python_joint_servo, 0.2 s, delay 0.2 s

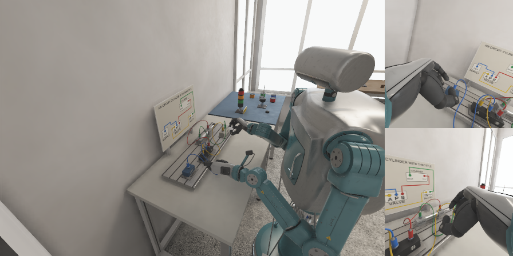R joints 8 13 -38 139 -65 -102 95, 419 -247 1030, 77 -16 -62, 13 -91 39, 13, tips 17 27 106, 17 67 108, 6 44 74. L joints 11 21 -30 129 -2 -46 90, 481 52 1026, 45 -81 -39, -90 -41 -18, 13, tips 18 -27 106, 17 -67 108, 6 -43 74. Torso joints 334. Base. Camera 381 702 1589, 24 -84 -49, -97 -22 -9
right.servo_j([0.135, 0.224, -0.656, 2.424, -1.140, -1.774, 1.651])
right.gripper.move(0.013)
right.move_thumb(0.017, 0.027, 0.106)
right.move_index(0.017, 0.067, 0.108)
right.move_middle(0.006, 0.044, 0.074)
left.servo_j([0.193, 0.368, -0.517, 2.258, -0.028, -0.809, 1.571])
left.gripper.move(0.013)
left.move_thumb(0.018, -0.027, 0.106)
left.move_index(0.017, -0.067, 0.108)
left.move_middle(0.006, -0.043, 0.074)
torso.move(0.334)
base.move(0.000, 0.000, 0.000)

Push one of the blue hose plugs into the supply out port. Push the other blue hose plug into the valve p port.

right.servo_j([0.124, 0.212, -0.683, 2.468, -1.182, -1.799, 1.613])
right.move_thumb(0.017, 0.027, 0.107)
left.move_index(0.017, -0.066, 0.107)
